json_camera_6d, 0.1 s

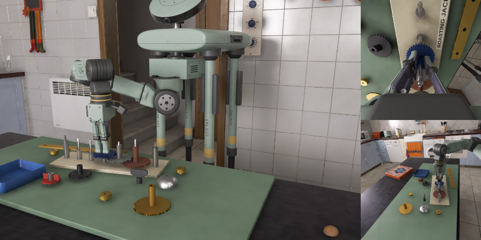R -246 86 1001, 0 97 24, 25 -23 94, 15. Base. Camera 395, 0 -97 -24
{"arm": {"position": [-0.246, 0.086, 1.001], "rotation": [-0.968, -0.056, 0.246, 0.253, -0.231, 0.940], "gripper": 0.015}, "base": [0.000, 0.000, 0.000]}

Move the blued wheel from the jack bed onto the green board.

{"arm": {"position": [-0.247, 0.058, 0.995], "rotation": [-0.968, -0.055, 0.246, 0.252, -0.229, 0.940], "gripper": 0.000}, "base": [0.000, 0.000, 0.000]}
